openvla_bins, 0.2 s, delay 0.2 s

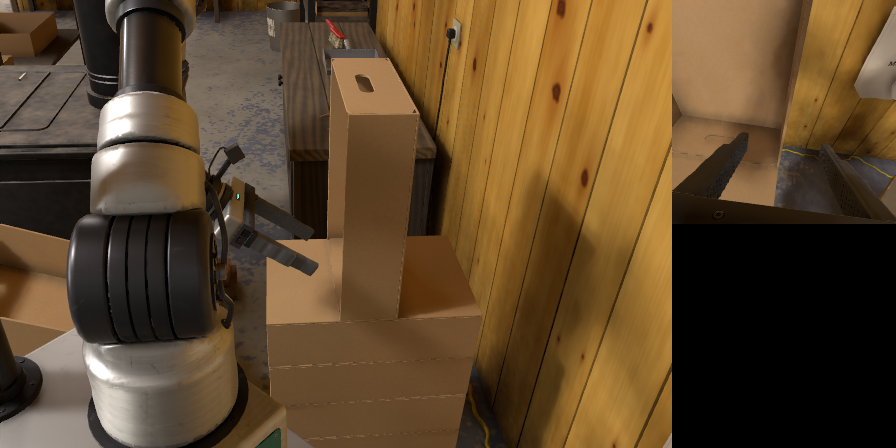R -50 43 1046, 80 45 39, 10 54 -84, 92. Camera 1426, 3 -84 -54

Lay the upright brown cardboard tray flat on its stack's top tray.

152 142 140 128 128 128 183
